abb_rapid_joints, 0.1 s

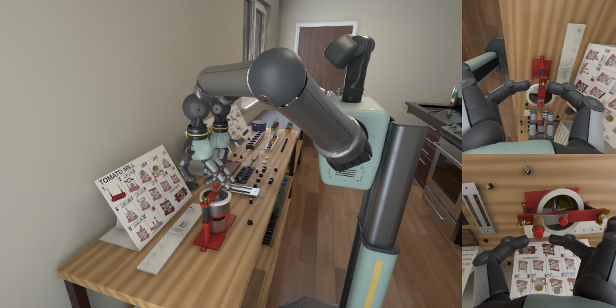R joints 123 -5 -109 84 -71 34 89, 494 92 268, 0 0 -100, 0 100 0, 29, tips 0 -25 130, 23 102 129, 0 22 130, -23 102 130. L joints 146 48 -135 112 -78 32 -37, 476 318 309, 0 0 -100, 100 0 0, 25, tips 0 22 129, 23 -103 129, 0 -21 131, -23 -102 129. Torso joints 811. Base. Camera 156 950 676, 30 -88 -36, -95 -33 1
T_ROB_R: MoveAbsJ [122.7,-5.5,-109.2,83.7,-71.2,34.4,89.3], vmax, fine, tool0;
T_ROB_R: g_MoveTo 29.4;
T_ROB_R: Set_thumb [0.0,-25.0,129.8];
T_ROB_R: Set_index [23.0,102.4,129.2];
T_ROB_R: Set_middle [0.0,22.1,130.2];
T_ROB_R: Set_ring [-23.0,101.5,130.2];
T_ROB_L: MoveAbsJ [145.9,47.7,-134.7,112.0,-78.4,32.1,-36.9], vmax, fine, tool0;
T_ROB_L: g_MoveTo 25.5;
T_ROB_L: Set_thumb [0.0,22.3,129.1];
T_ROB_L: Set_index [23.0,-102.7,129.1];
T_ROB_L: Set_middle [0.0,-20.9,130.8];
T_ROB_L: Set_ring [-23.0,-102.2,129.3];
Set_torso [810.8];
Set_base [0.0,0.0,0.0];

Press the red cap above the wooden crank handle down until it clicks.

T_ROB_R: MoveAbsJ [122.7,-5.6,-109.2,83.6,-71.2,34.5,89.3], vmax, fine, tool0;
T_ROB_R: g_MoveTo 29.0;
T_ROB_R: Set_thumb [0.0,-24.0,129.0];
T_ROB_R: Set_index [23.0,101.8,129.4];
T_ROB_R: Set_middle [0.0,21.8,130.2];
T_ROB_R: Set_ring [-23.0,102.7,128.9];
T_ROB_L: MoveAbsJ [145.8,47.8,-134.8,111.9,-78.4,32.0,-37.0], vmax, fine, tool0;
T_ROB_L: g_MoveTo 25.7;
T_ROB_L: Set_thumb [0.0,22.9,129.9];
T_ROB_L: Set_index [23.0,-102.4,129.4];
T_ROB_L: Set_middle [0.0,-20.8,130.4];
T_ROB_L: Set_ring [-23.0,-101.7,130.0];
Set_base [-0.1,-0.1,0.0];
